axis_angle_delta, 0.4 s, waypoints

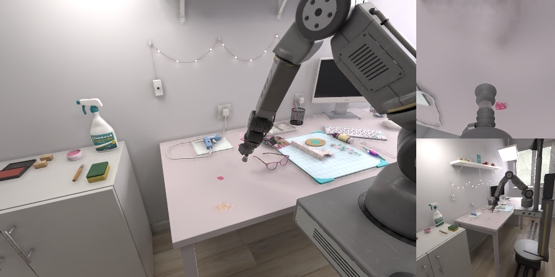R 491 171 63, 28 13 -95, -95 -13 -30, 40. Base. Camera -103 476 501, 87 -22 -45, -28 -96 -6

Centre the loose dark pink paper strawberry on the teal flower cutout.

position: -1.8 10.3 -1.0; rotation: 0.76 0.63 0.15 3.3
